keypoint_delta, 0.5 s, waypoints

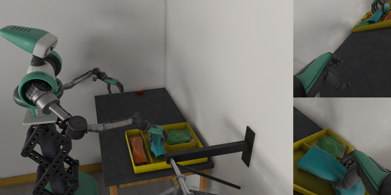R 51 1005 1351, 18 98 4, 96 -18 21, 52, tips 17 -1 124, 21 68 126, 4 66 126, -13 63 123, -27 62 109. L -255 947 1878, 23 97 -5, -95 23 18, 66, tips 15 -6 124, 21 -88 125, 4 -88 125, -12 -88 122, -27 -90 109. Base. Camera 1069, -1 47 88, 100 3 0

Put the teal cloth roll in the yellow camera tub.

R498501500511497502484504496t498520500i500490498m501495498r500496499l500500500 L500500500495501501504499499t500500500i500500500r500500500 B500500500
